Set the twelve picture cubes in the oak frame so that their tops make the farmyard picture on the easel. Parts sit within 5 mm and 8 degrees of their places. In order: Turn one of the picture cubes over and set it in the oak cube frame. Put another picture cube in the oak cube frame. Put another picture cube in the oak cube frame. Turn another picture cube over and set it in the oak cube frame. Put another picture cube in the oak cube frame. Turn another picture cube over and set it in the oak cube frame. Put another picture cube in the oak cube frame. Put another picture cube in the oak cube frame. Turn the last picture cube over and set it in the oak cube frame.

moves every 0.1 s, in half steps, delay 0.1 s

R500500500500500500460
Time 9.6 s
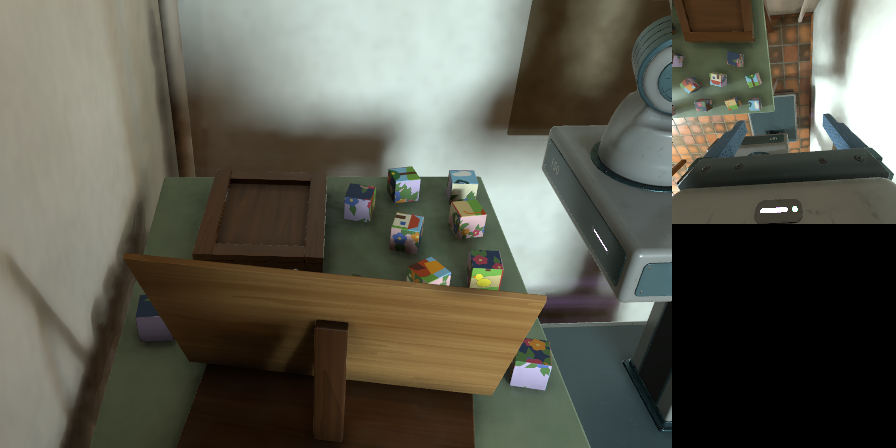C536 R538579510501600499494501600110e619499484

R498496498500500500460
R495490495500500502464
R484490480500500504500
R469496460499500506500
R447500437499498510500
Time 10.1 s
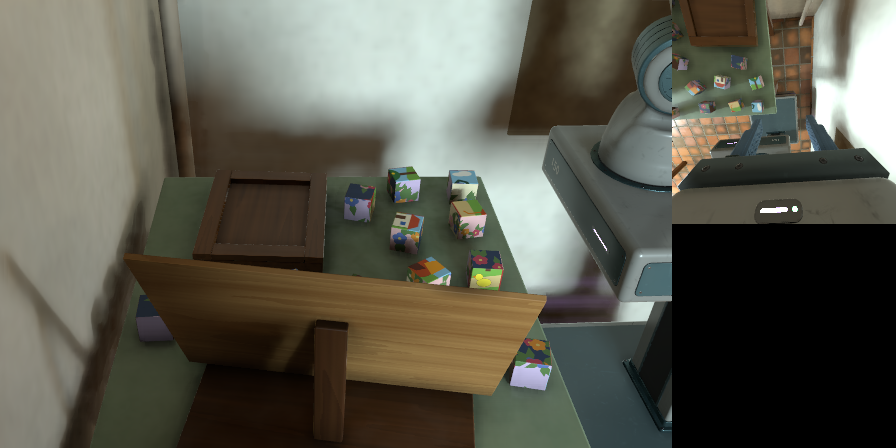C536 R535577506499600499494501600062e620499484

R427500419500498514500
R419500405500500518500
R416500399498498518500
R414498399498498520500
R412500399498498520500
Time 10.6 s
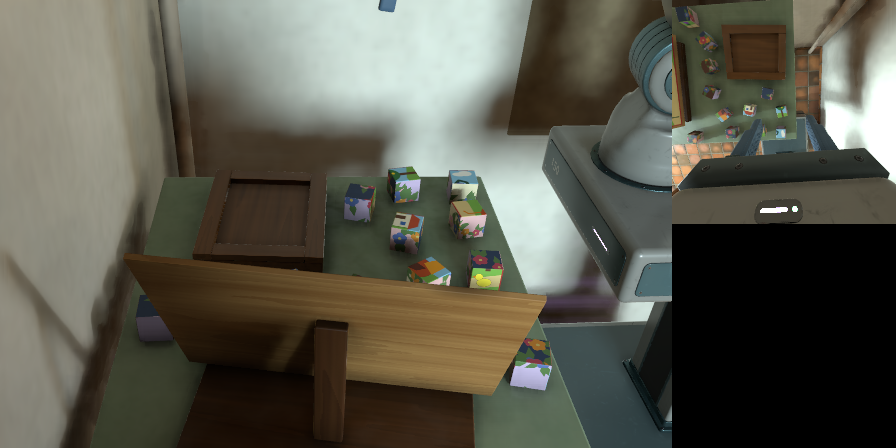C536 R515577482485599499492500600062e612500483

R414500397498498520500
R414500397498500518500
R414502399498500518500
R414510399498498520500
R414530399498498520500
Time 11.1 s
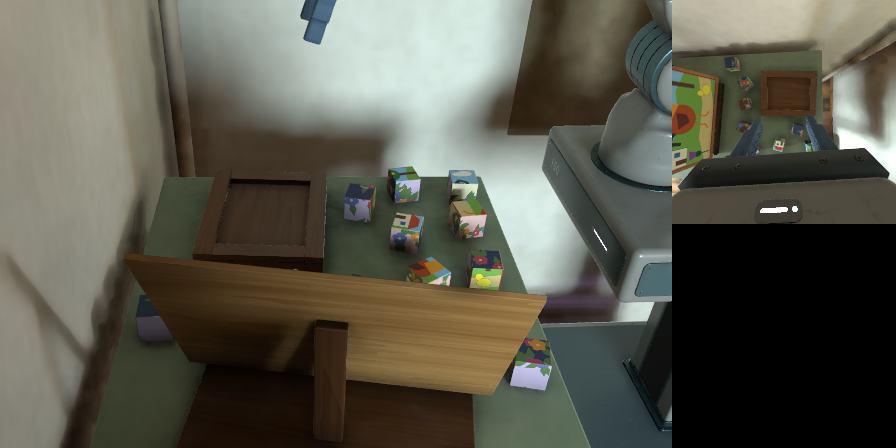C536 R492578454469595497491500600062e596503480

R412558399500498520500
R410586398500498520500
R412604397498498520500
R414614399498498520500
R415618401498498520500
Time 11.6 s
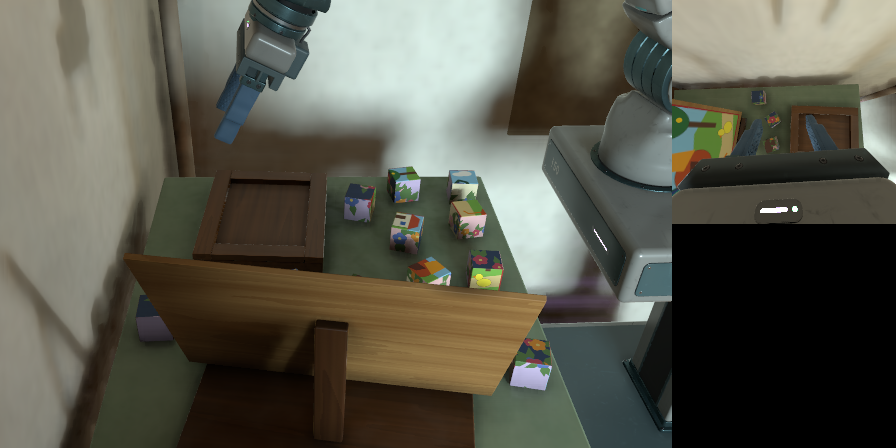C536 R468599426453588495490500599062e573514467

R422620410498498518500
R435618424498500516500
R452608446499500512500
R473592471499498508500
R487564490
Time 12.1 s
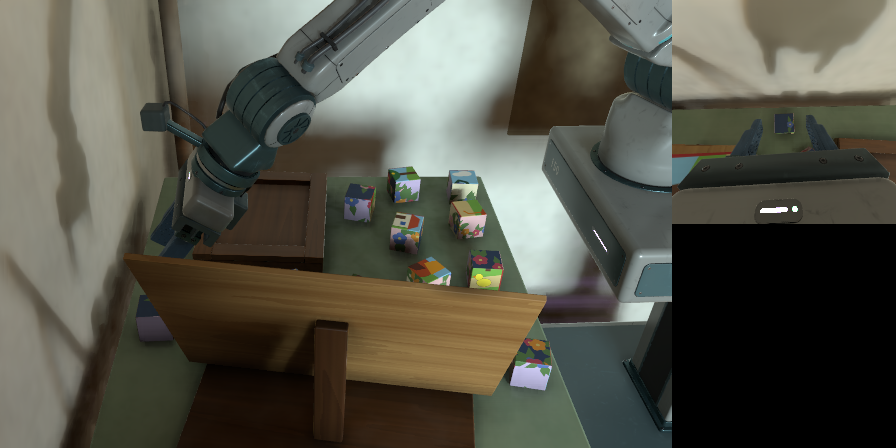C536 R452630406443582493489500599062e555537446

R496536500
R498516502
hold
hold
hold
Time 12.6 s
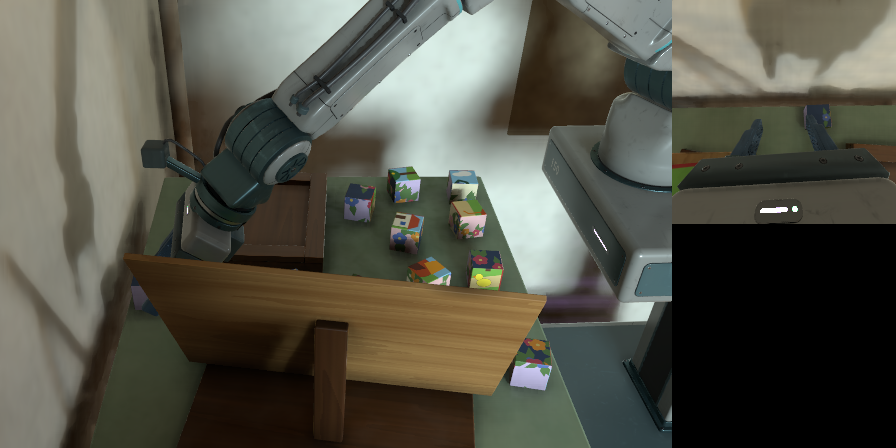C536 R451637405442581493489500599062e553543443

R499492510500502500500
R495486522
R488492545500504500500
R483508560502506500500
R483530556502506500500
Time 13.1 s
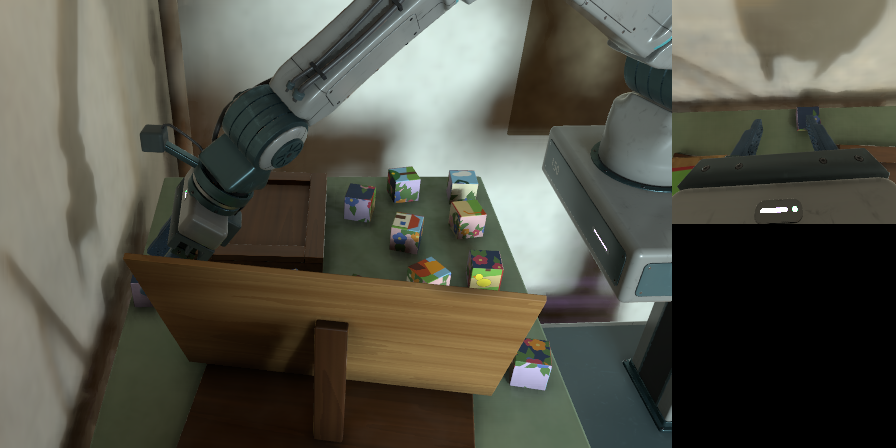C536 R449636412442581495491500600062e552542445

R489544541500504500500
R495550524
R497544508
R500530500
R500516498
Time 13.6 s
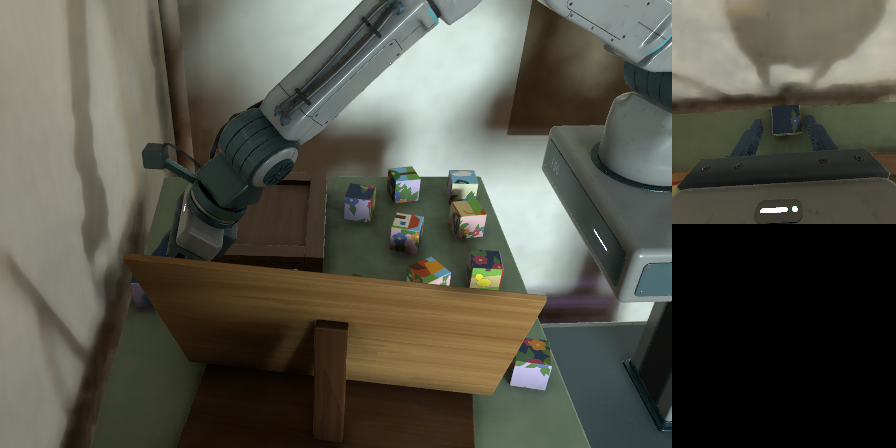C536 R447647420442581496494500600062e549547446

R502506500
R500502500
hold
hold
R500500500500500500460
R500500500500500500460
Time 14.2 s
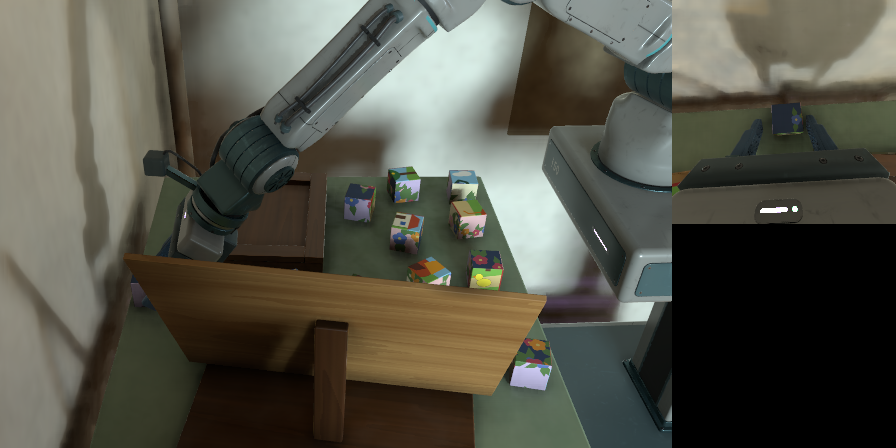C536 R447648419441581496494500600062e548548445

R500500500500500500460
R500500500500500500490
R500498500500500500490
R502490500500500500490
R504474502
R512446503501502492500
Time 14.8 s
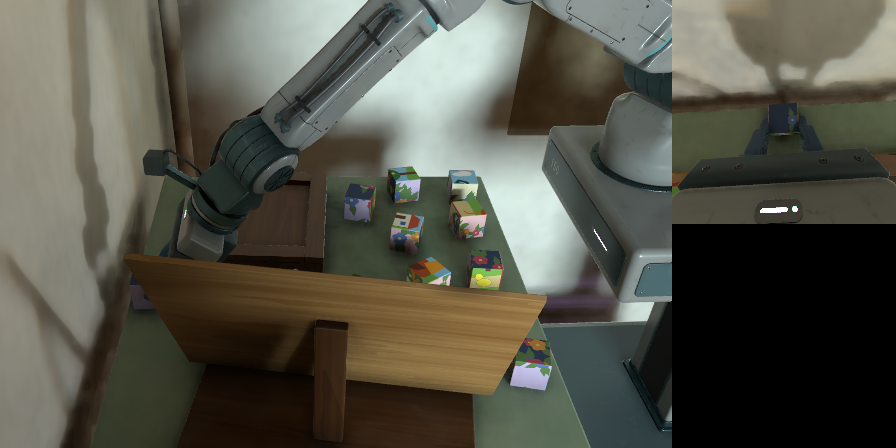C536 R447647419441581496494500600039e548547445

R525422507500504482500
R554424517501508462500
R584442524501510444500
R603468529501512430500
R617488528498512421500
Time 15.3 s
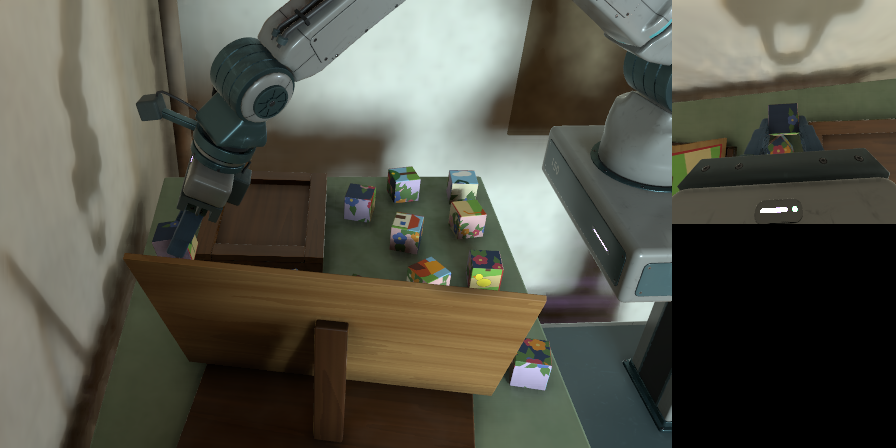C536 R458631423464593500499500600039e551537457

R621500529496512417500
R621502531494514417500
R621508531492514416500e461544540
R619514531490514416500e459552541
R613526528489512422500e461556542
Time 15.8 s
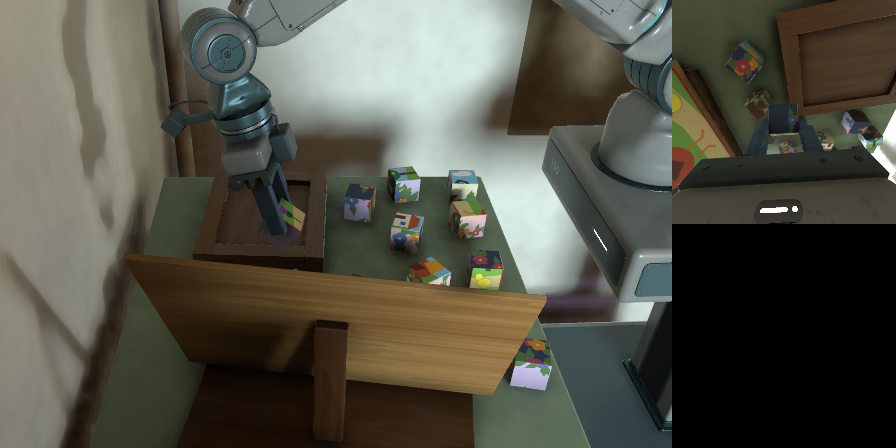C536 R490629430536593496511500599039e544543467

R602540525488510430500e463558538
R574552519492508449500e467558526
R545558514496506469500
R522556505498502486500
R506546503
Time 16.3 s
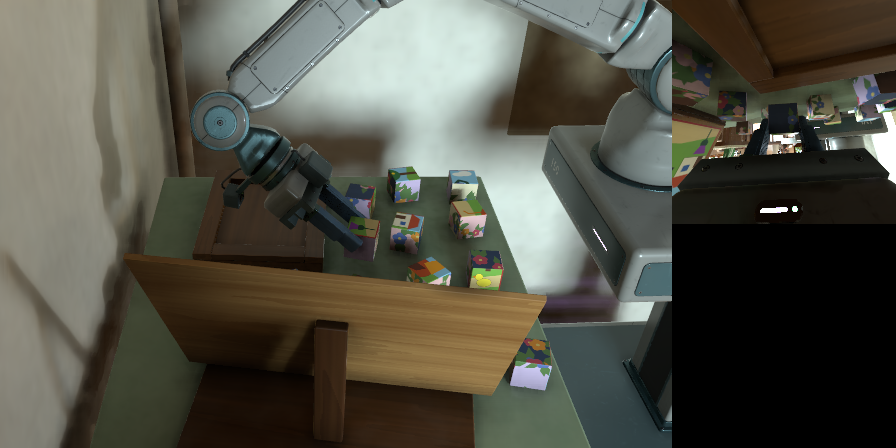C536 R513640436578561484520500598039e535556476

R500530500500500498500
R500516500
hold
hold
R500500500500500500500
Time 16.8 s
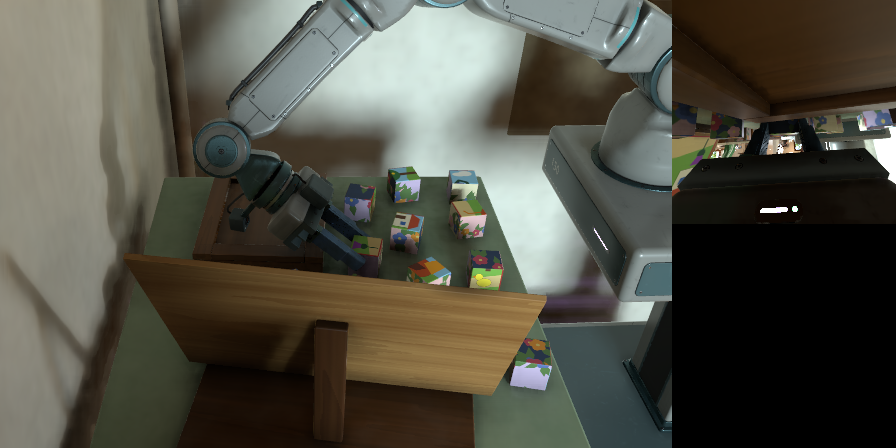C536 R514646436580558484520500598039e533562476

hold
hold
hold
R500500500500500500523
hold
hold
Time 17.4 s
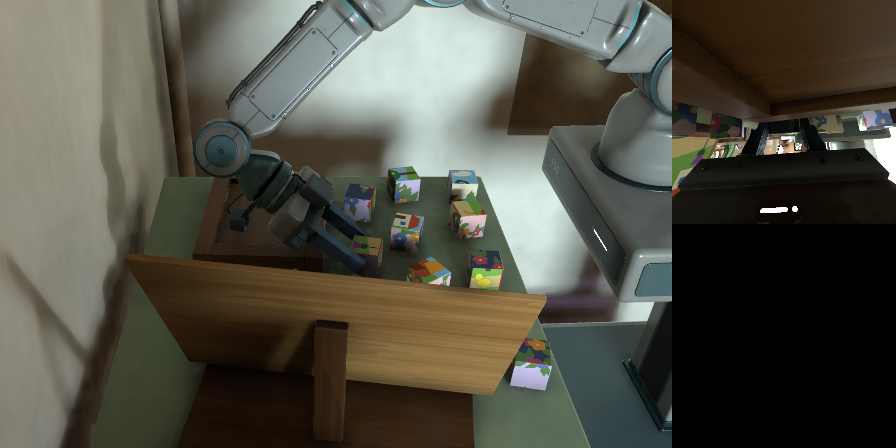C536 R514646436580558484520500598059e533562476

hold
R500502500502500502500
R500504500503500508500
R502504502505500523500
R502502502509500543500
R500498500513500562500
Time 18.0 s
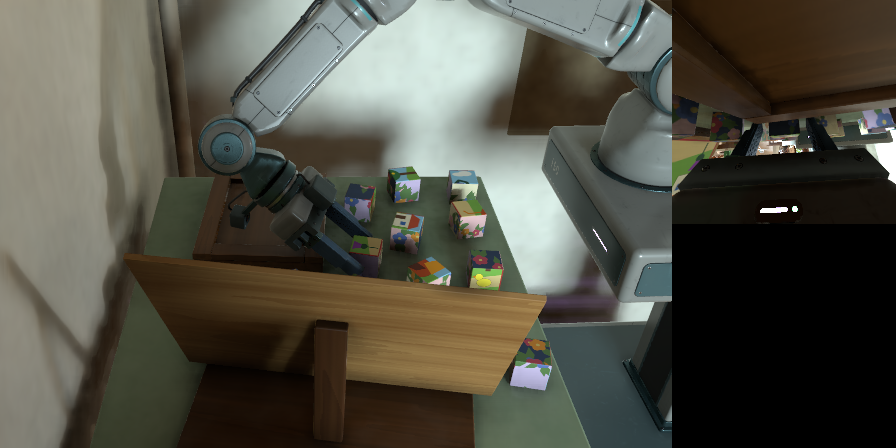C536 R514647437575565485520500598062e535557475

R500496498515500574500
R500496498517500579500
R500496500515500574500
R498496500511500562500
R498496500507500539500
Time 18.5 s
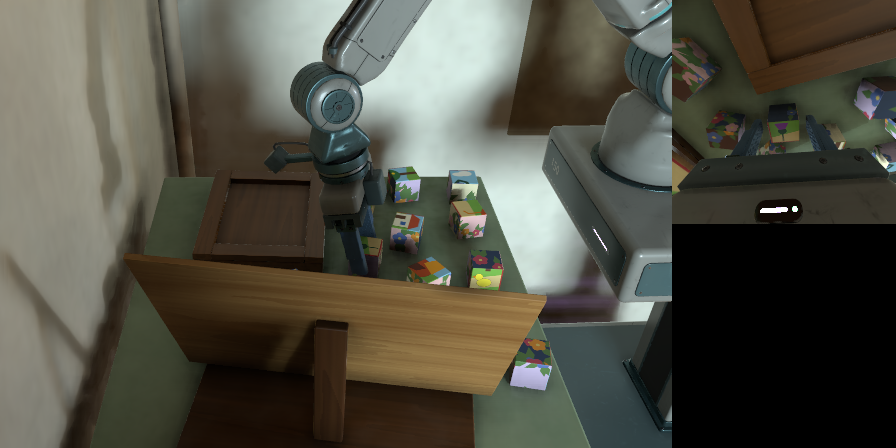C536 R514647436519598497520499598062e557527469

R498498500504500519500
hold
R500500500500500502500
hold
hold
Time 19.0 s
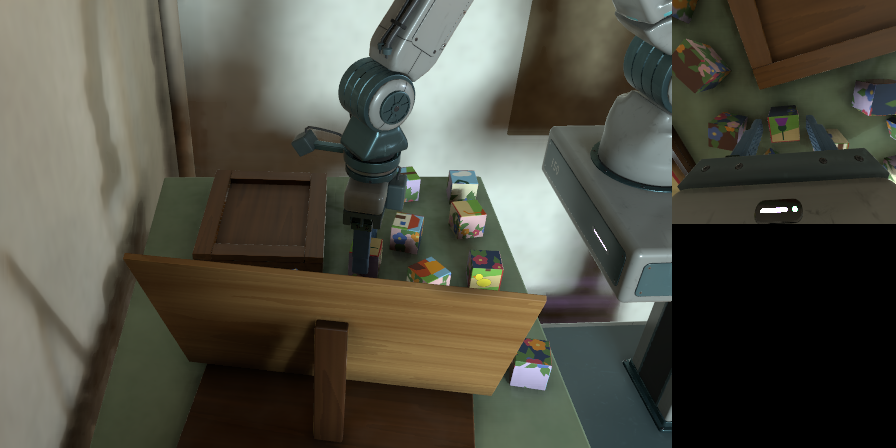C536 R514647437500600500520500598062e564521465

R500500500500500500460
R500500500500500500460
R500500500500500500460
R500500500500500500490
R500496500500500500490
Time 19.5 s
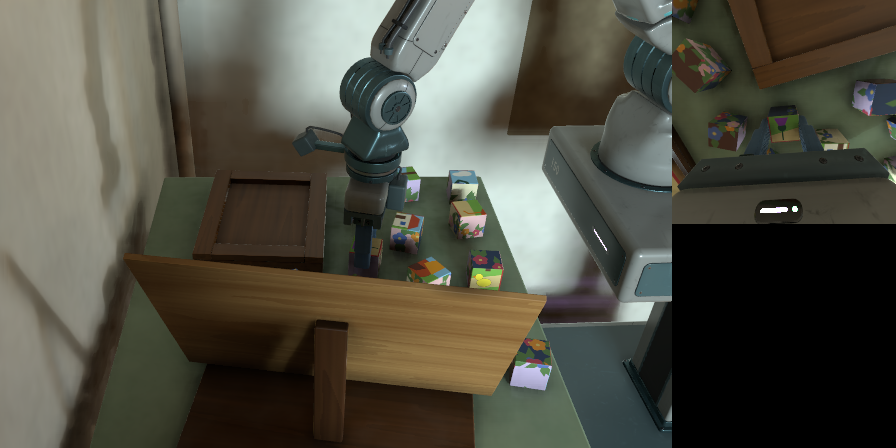C536 R514647436500600500520500598039e564521465

R500488500500500500490
R494474501500498500500
R481456506500496500500
R458452513500492500500
R429466522500486500500
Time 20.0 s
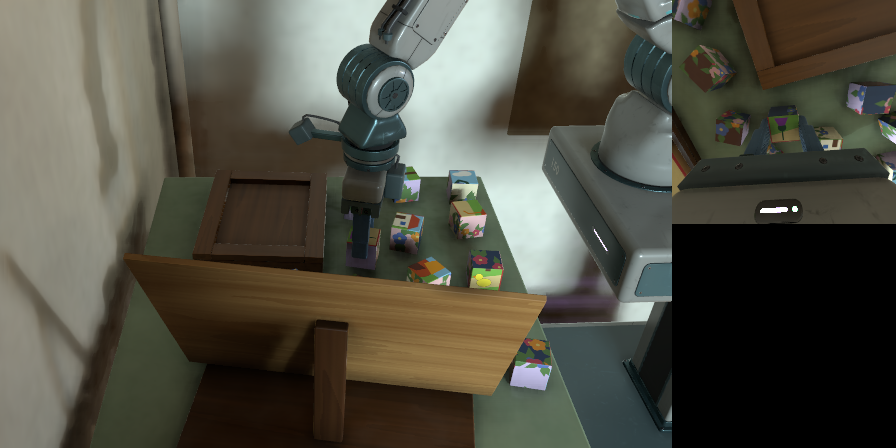C536 R512642437500600500519500598039e567519466

R410484529502482498500
R406494529502482500500
R423498523500486500500
R452500516500490500500
R477500507
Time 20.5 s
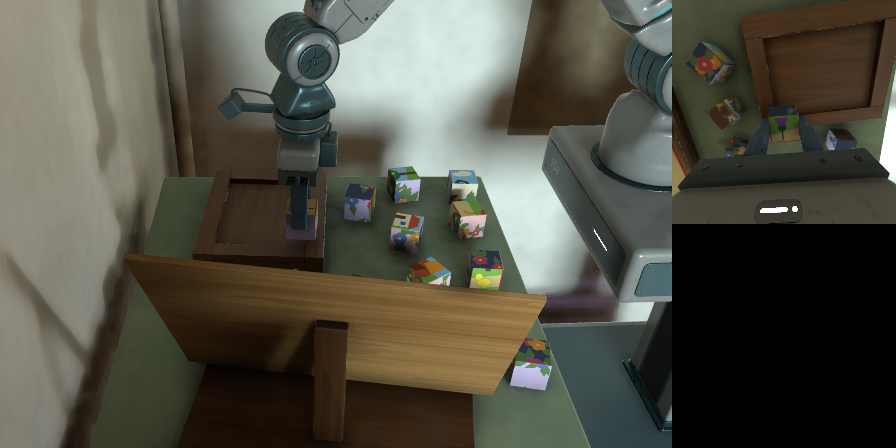C536 R491637443501600500504500600039e557526471

R492500503
hold
R500500500
hold
hold
R502506500498500500500
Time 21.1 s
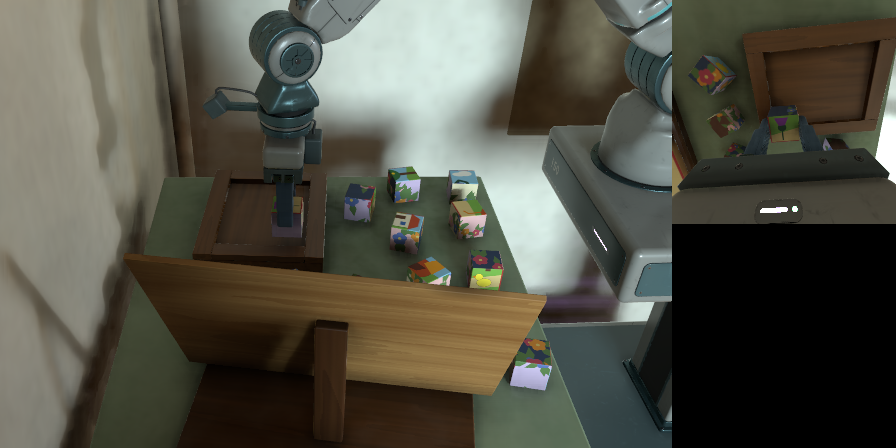C536 R488637444500600500502500600039e555528471

R504512502496498500500
R504518502
R504520499
R507516495
R507508495
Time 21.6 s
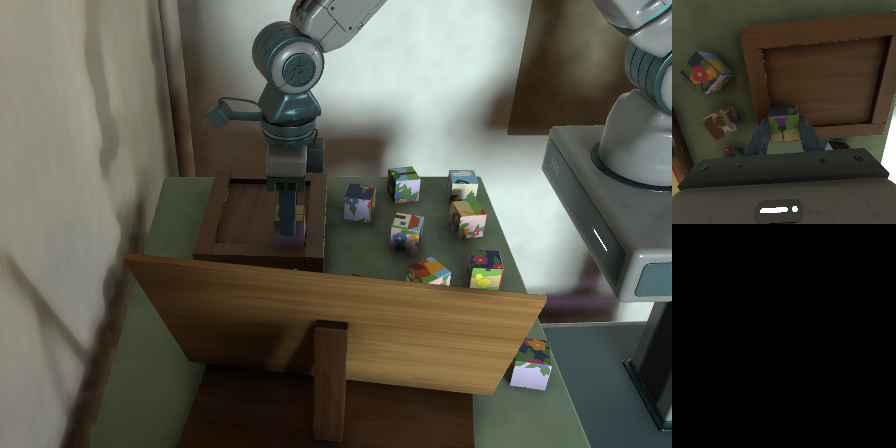C536 R489641444501600498502502600039e554529472

R502504496
R502504496
hold
hold
R502500496498500500523
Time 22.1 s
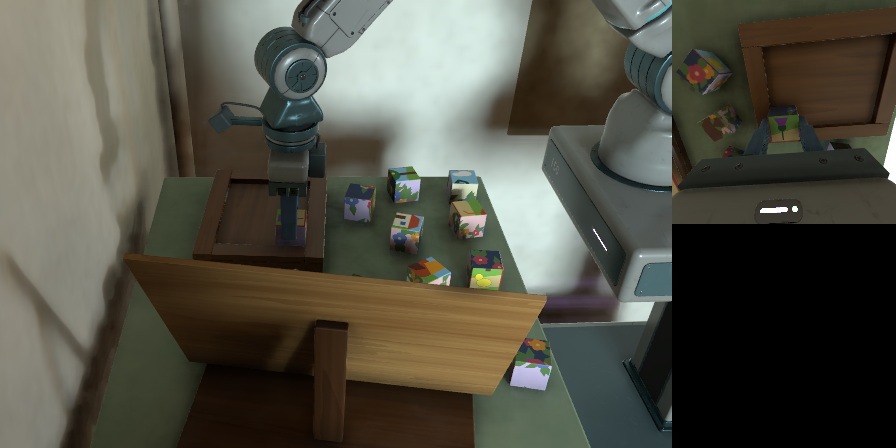C536 R489642444500600499502501600039e554529471

hold
hold
hold
R500498500
R502488500
R502476500500496500500
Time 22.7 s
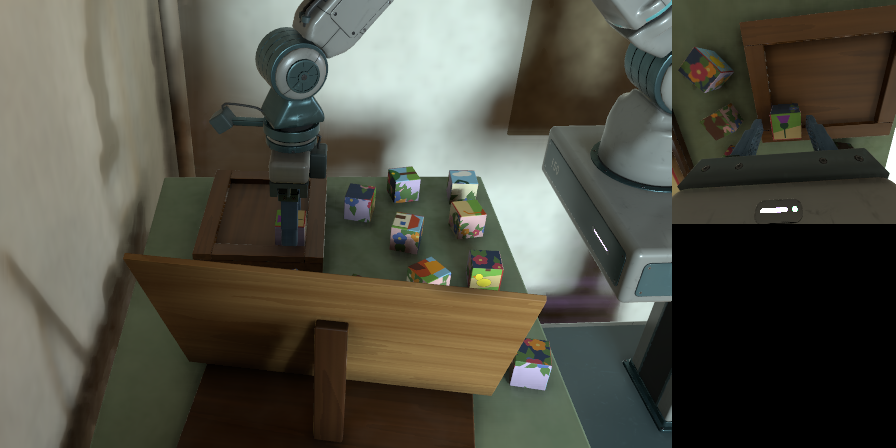C536 R489642443500600498502502600062e554529472

R510470503502480500500
R518474504502462500500
R530484504500440498500
R539496507502422498500e512486534
R543500507502412500500
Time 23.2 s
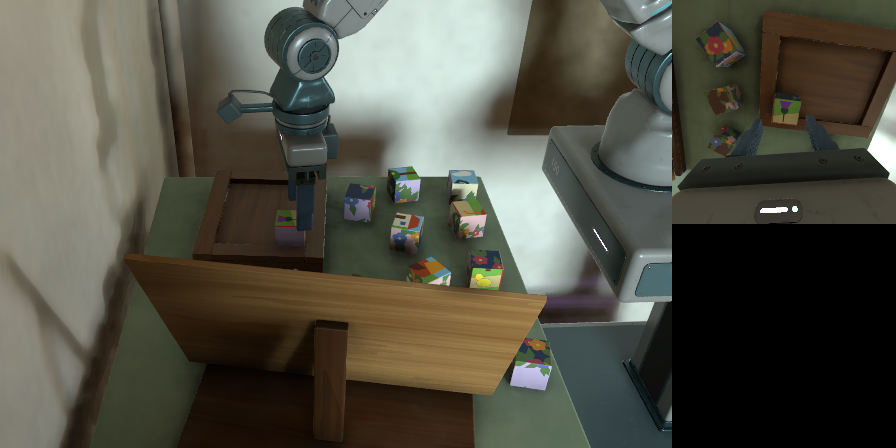C536 R493636444501600499474501596062e558525475

R545500508500408500500
R546500506502406500500
R545500508502406500500
R545500508502406498500
R545500508502406498500
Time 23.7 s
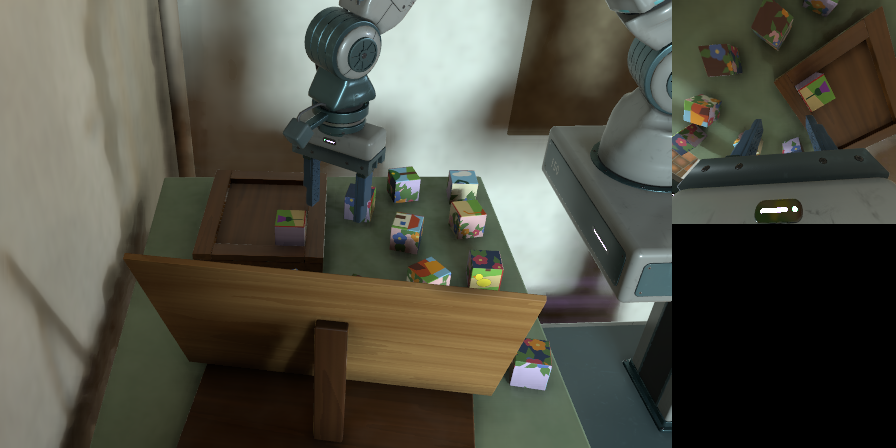C536 R505636446500600500409500542062e562521484

R548502506500404500500
R547502508500406500500
R545500508500406498500
R546500506500406498500e512496538
R545500508500406500500e512496538
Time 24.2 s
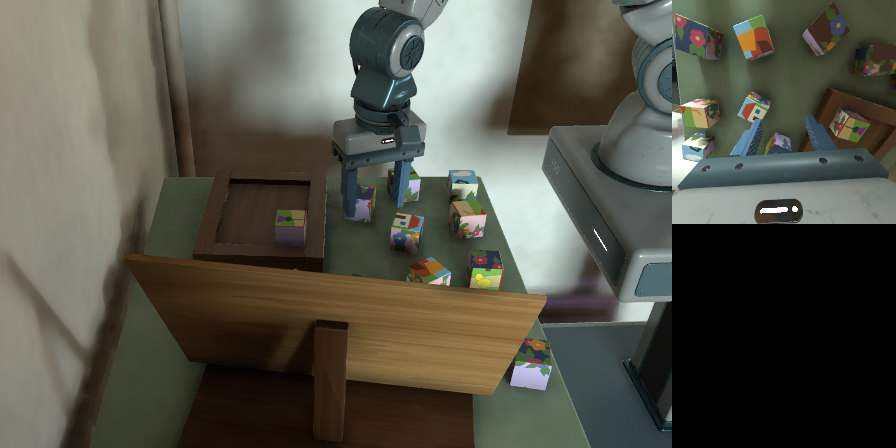C536 R518636448500600500411500454062e567518492

R543502507500410500500e512496534
R538504505502424500500e507500527
R530508504500442498500e502504520
R516512504500466498500e497506512
R506516501500484500500
